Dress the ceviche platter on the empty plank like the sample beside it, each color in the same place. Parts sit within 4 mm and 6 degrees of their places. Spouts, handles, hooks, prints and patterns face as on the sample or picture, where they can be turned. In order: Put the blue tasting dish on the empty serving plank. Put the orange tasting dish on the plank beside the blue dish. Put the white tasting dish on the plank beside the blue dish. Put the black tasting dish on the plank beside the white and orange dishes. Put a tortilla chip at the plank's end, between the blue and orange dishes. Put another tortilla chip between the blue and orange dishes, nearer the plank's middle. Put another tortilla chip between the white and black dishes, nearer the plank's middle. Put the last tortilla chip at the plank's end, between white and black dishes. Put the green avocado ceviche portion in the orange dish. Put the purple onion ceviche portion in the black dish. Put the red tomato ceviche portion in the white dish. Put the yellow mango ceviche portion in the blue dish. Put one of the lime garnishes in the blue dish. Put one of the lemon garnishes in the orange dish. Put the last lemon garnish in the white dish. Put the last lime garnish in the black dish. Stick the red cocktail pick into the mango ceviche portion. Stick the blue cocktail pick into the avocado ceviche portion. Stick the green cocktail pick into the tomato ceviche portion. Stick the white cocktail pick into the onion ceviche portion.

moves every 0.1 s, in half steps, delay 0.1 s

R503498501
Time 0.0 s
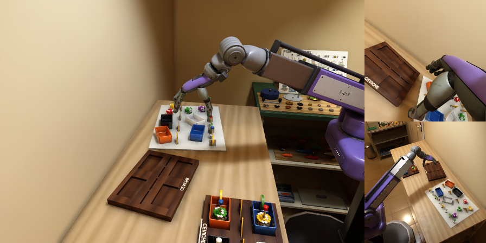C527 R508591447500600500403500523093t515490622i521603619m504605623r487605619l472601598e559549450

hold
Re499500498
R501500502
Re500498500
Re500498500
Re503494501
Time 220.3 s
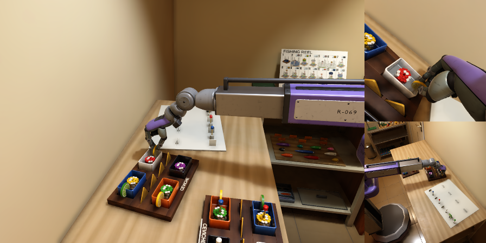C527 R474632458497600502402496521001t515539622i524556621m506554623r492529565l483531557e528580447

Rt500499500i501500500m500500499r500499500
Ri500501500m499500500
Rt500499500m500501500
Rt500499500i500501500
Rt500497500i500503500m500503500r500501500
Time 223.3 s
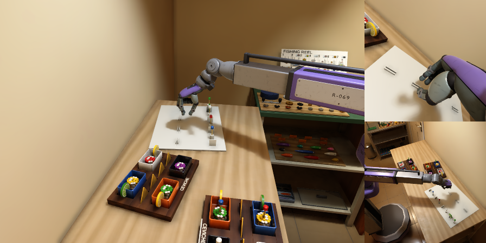C527 R507621514498600501401498512015t515532622i524563623m506562623r492531578l482532570e553571494

R560498600499494498500
R559498601
R558498599502496499500
R558500599500496500500
R558504599499496498500
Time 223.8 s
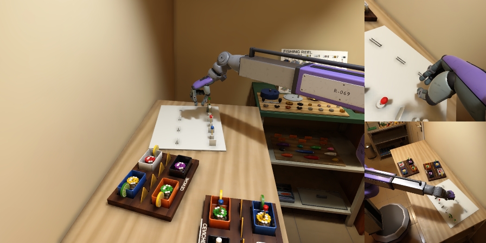C527 R522621540499600500400499508015t515532622i524563623m506562623r492531578l482532570e565571519

R560510598501496497500
R554518590502496499500
R546526576
R531530552500498500500
R517528525
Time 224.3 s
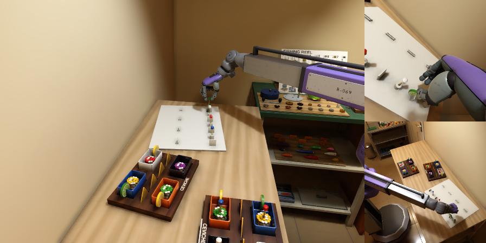C527 R535626563499600500400499505015t515532622i524563623m506562623r492531578l482532570e575574542

R508518508
R503508501
hold
hold
hold
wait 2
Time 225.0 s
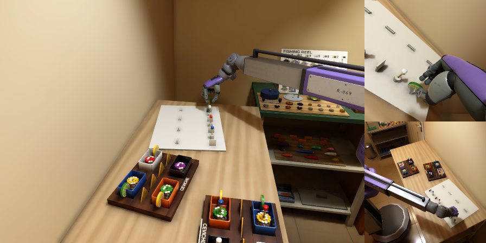C527 R536630565499600500400499504015t515532622i524563623m506562623r492531578l482532570e577578546

R500498496
hold
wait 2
R499506498499500498500
R497514499499502498500
R497516499
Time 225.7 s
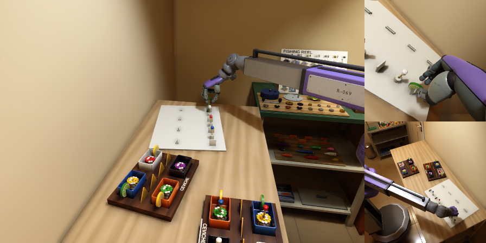C527 R536630565500600500400500504015t515532622i524563623m506562623r492531578l482532570e577578545

R499514498
R501512497
R502508499
hold
R502500499
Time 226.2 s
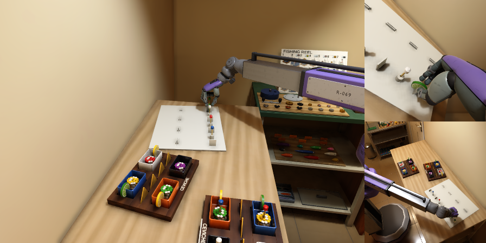C527 R536634565500600500400500505015t515532622i524563623m506562623r492531578l482532570e576582545

Rt500502500m500499500
Rt500506500i500497500m500495500
hold
Rt500505500m500495500
Rt500505500i500497499m500495500
Rt500505500i500495499m500495500
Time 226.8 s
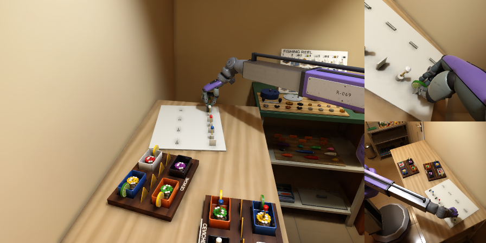C527 R536635565500600500400500505006t515538622i524560622m506558623r492531578l482532570e576582545

Rt500500499i500497500m500500499
Rt500504498i499502501m500498499r500500499
Rt501510495i499501500m500496497r500499497l501499498
Rt501514494i499498499m499493497r500499496l501499496
Rt501512495i499495499r500499496l502499496
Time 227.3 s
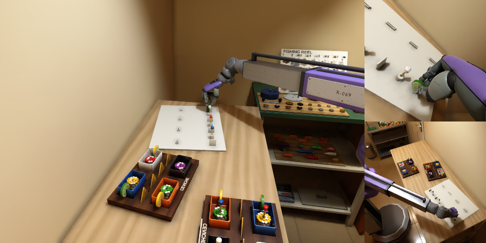C527 R536635565500600500400500505003t516540622i524560622m507556623r492531578l482532570e576582545

Rt500510496r500499496l502499496
Rr500499496l502499496
Rr500499496l501499496
Rr500499496l501499496
Rr500499496
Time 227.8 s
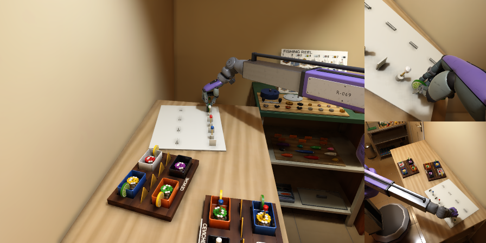C527 R536635565500600500400500505002t515541621i523559622m506556623r492529572l484530563e576582545

R502492499r500499496l500500498
R502482499r500499496
R501472497
R499462498r500500496l500501499
R500452496
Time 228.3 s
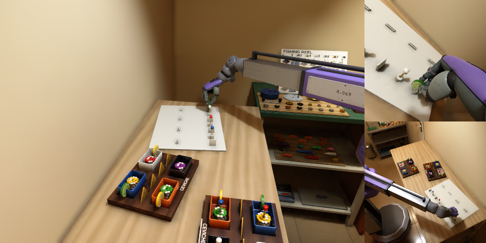C527 R536632565500600500400500505002t515541621i523559622m506556623r492528568l483530559e576580545

R499442492
R494436472r499500497l500501499
R484434444500502500500
R478446418
R473466401500502500500
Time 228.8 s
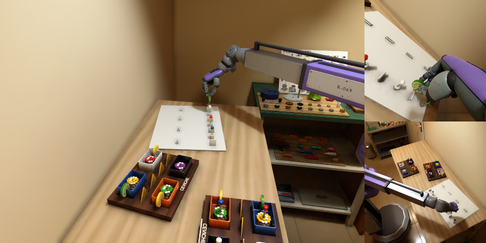C527 R534618559500600500400500506002t515541621i523559622m506556623r492528564l483531557e575567540

R472484394500502500500t500509497r500501499
R470494391500502500500
R470498391500502500500
R470500389500502500500
R470498391498504501500
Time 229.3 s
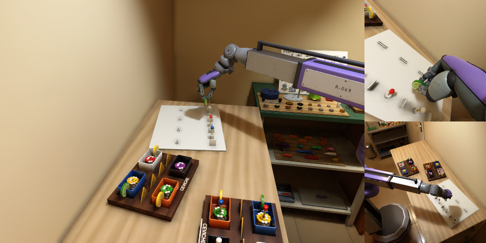C527 R527613532501600500400501508002t515540622i523559622m506555623r492529564l483531557e570563514

R470498391
R471498393500502500500
R470500391500502500500
R470500391
R471500393498504501500
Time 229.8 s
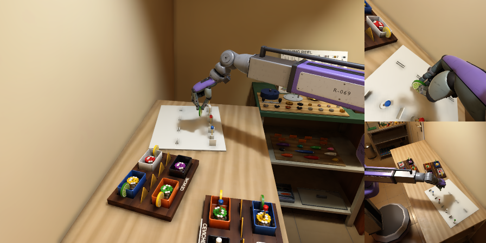C527 R519613504501600501401501511002t515540622i523559622m506555623r492529564l483531557e565563488

R471498393
R471498393
R471500393500502500500
R471504393500504500500
R471510393
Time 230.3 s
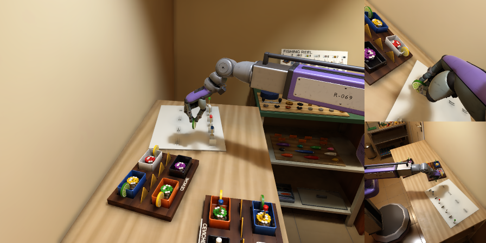C527 R511613476501600500401501513002t515540622i523559622m506555623r492529564l483531557e560564463

R472518394498502501500
R475528406
R482536427
R488540453
R495532478498502501500
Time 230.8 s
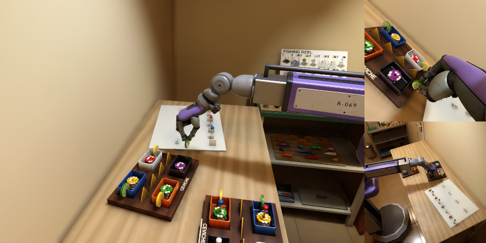C527 R504620451501600500401501515002t515540622i523559622m506555623r492529564l483531557e555569442

R499520494
R502508499
hold
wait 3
R502498504
hold
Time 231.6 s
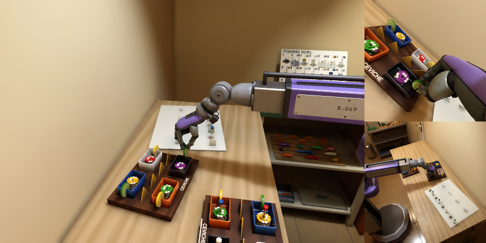C527 R503625448501600500401501516002t515540622i523559622m506555623r492529564l483531557e554573439

R502498504
hold
hold
hold
R502502499501500508500t499509496
R502506499502502514500
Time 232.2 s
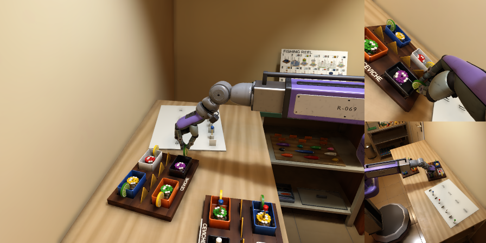C527 R503625448501600500401501516002t515540622i523559622m506555623r492529564l483531557e554573440

R504518498
R502530499
R500532500
R501530502
R503520501
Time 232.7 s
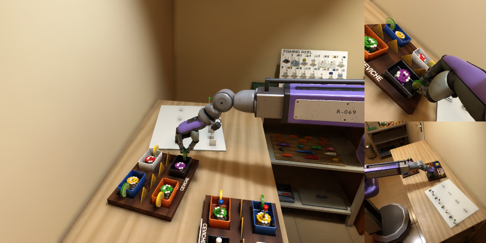C527 R503630448494600500402494517002t514540621i523558622m506555623r492529564l483531557e557579439

hold
R503500501
R501498502t500507498i500498499m500496498
R501496502t500502499i500499500m500498499
Rt500499500i500501500m500501500r500500499
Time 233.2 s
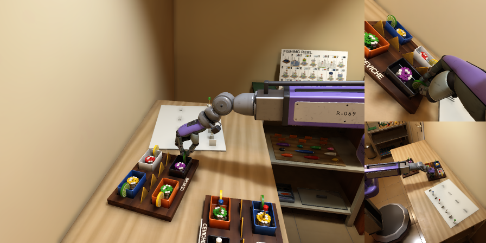C527 R503632448494600500402494517002t514540622i523558622m506555623r492529564l483531557e557580439

Rr500499500
Ri500501500m500501500r499500500
Rt500499500i500501501m500501500r500501500
Rt500497500i500503501m500503500r500501500
Rt500496500i500504501m500504500
Rt500496500i500502501m500504500r500500502l500500502
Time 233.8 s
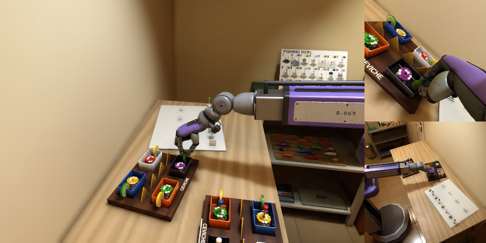C527 R503632448494600500402495517007t514537622i523560622m506558623r492529565l483531557e557580439

Rr500500503l500500508
Rr500499507l500500506
Rt501499500r500499506l500501508
Rr499500505
hold
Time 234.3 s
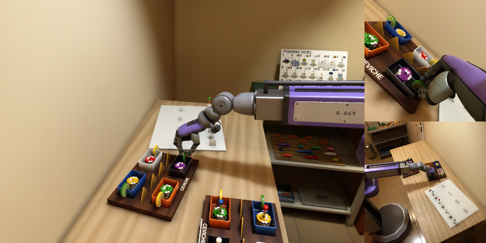C527 R503632448494600500402494517014t514534622i523563623m506562623r492529571l482531563e557580439

Rr500501502l500501502
Rm501501500r500501502l500501502
Rr500501502l500501502
Rr500501502l500500502
R502494499
R503484501r500501501
R507474512t500497500i500502500m500502500l500500502
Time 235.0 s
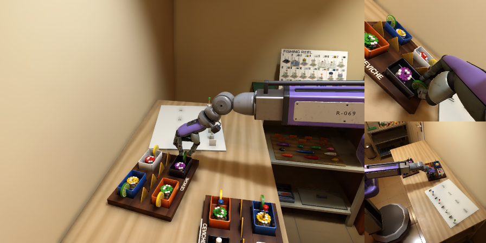C527 R503631448494600500402494517015t515533622i523563623m507563623r492530577l482532569e557580439

R513466531500498500500
R524466555
R533472577500496500500
R540482594499496498500
R543490599501496497500
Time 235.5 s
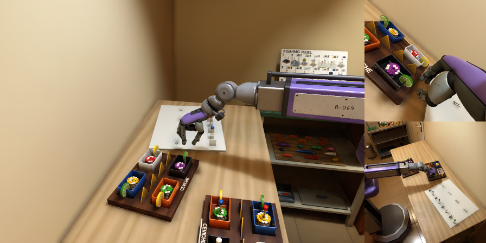C527 R507624459494600500401494515019t515530622i523564623m507565623r492531578l482532570e561574447

R543494599501496497500
R543494599501496497500
R543496599501496497500
R543498599501494497500
R543500599501494497500
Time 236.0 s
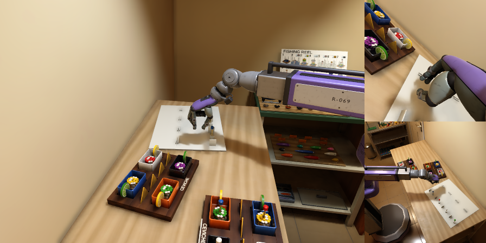C527 R518623484496600500401496511020t515530622i523564623m507565623r492531578l482532570e568572470

R543500599501496497500
R543500599501496497500
R542502597501496497500
R539504590501496497500
R535508576499498498500
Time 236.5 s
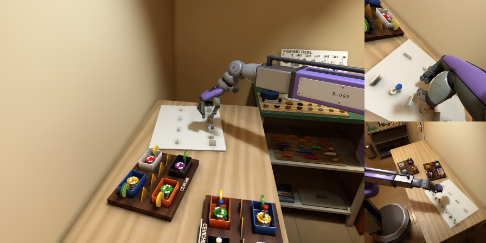C527 R529623510498600500400498507020t515530622i523564623m507565623r492531578l482532570e575572493

R526510554499498498500
R514512533
R506510515
hold
hold
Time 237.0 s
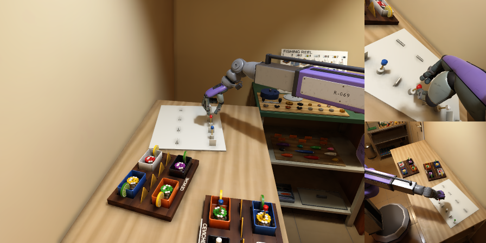C527 R534626523499600500400499505020t515530622i523564623m507565623r492531578l482532570e578575506

hold
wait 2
R501498497
R500498496
hold
hold
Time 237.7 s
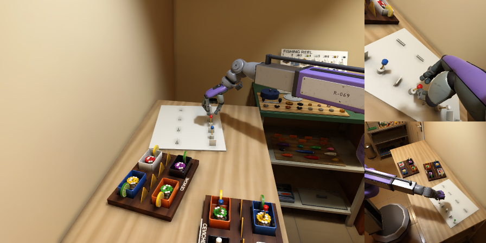C527 R534626522499600500400499505020t515530622i523564623m507565623r492531578l482532570e578575505

hold
R498506501
R496514502501500497500
R496518502
R499518498
R502514499
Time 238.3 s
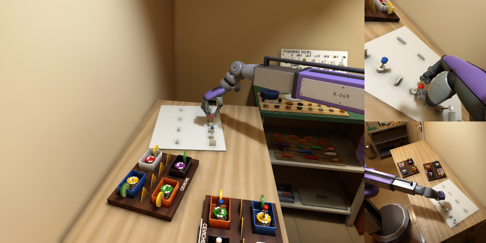C527 R533629523501600500400501505020t515530622i523564623m507565623r492531578l482532570e577576505

R502510499
hold
hold
Rt500502500i500497499m500498500
Rt500505500i501493499m500495500
Ri501495499
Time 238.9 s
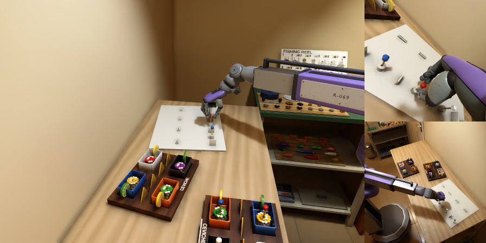C527 R533631523501600500400501505017t515531622i523563623m507564623r492531578l482532570e577579505

Rt500505500i500498500m500495500
Rt500504500i500498500m500495500
Rt500504500i500495499m500495500
Rt500499500m499500500
Ri500495499
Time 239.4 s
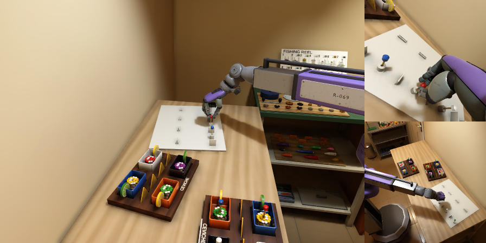C527 R533631523501600500400501505007t515535623i524556621m507559624r492531578l482532570e577579505

Rt500505498i499499500m499495498l501500500
Rt501511497i499498500m500493498r500499497l501500498
Rt501511497m500493498r500499496l502499496
Ri499497499r500499496
Rt500508497m500493497r500499496l502499496
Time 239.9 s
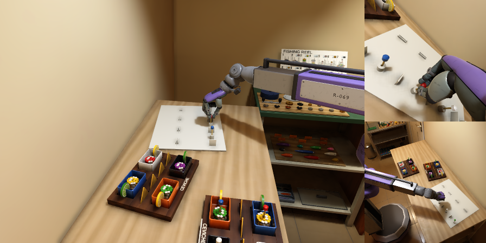C527 R533631523501600500400501505004t516537622i523554621m506558624r492531576l482532568e577579505

Rr500499496l501499496
Rr500499496l501499496
Rr500499496l501499496
R500494500t500509497i500498499r500499496l501500497
R500484500r500499496
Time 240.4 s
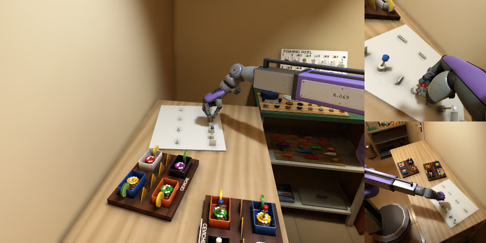C527 R533631523501600500400501505004t515536622i523553621m507558624r492529571l483530562e577579505

R502472499r500499496l500501498
R501462497
R495454489501502502500
R484448472r499501498l500500499
R468448451500504500500
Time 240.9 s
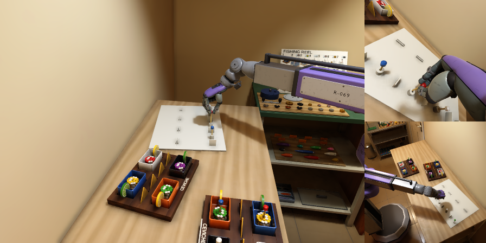C527 R532623521500600501400500506004t515536622i524553620m507558624r492528566l483531558e576570503

R452460429
R441472414500506500500i499499500r500501497l501500500
R439482409498508501500
R438488407498508501500t500510497i499498500m499492497
R438494407500506500500t500511496i499497499m499492496r500500498
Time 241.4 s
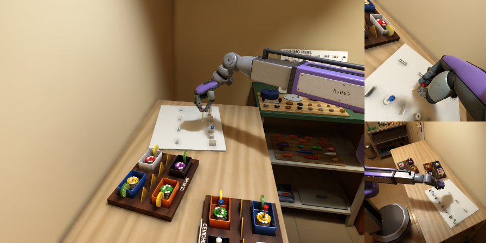C527 R521615504501600500401501510005t515536622i523554621m507558624r492529565l483531557e567565488

R436498408501506502500t500512496i499496499m499491496
R437498409501508502500
R439498409498508501500
R438498407498508501500
R438498407500508500500
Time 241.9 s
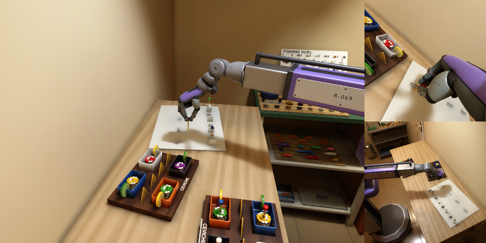C527 R504614480501600500401501517004t515537622i523553621m506558624r492529564l483531557e553564466

R439498409501508502500
R437498409499508503500
R437500409498508501500
R440500411500506500500
R439498409500506500500
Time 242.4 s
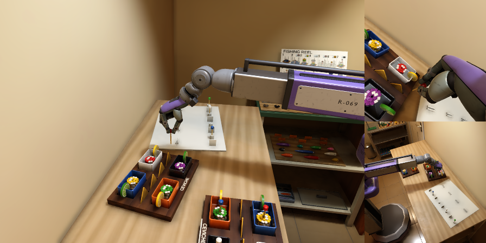C527 R487614456501600500403501524004t515537622i523553621m506558624r492529564l483531557e539565445

R439498409499508503500
R436498408499508503500
R439502409500506500500
R439506409500506500500
R445512417498506501500
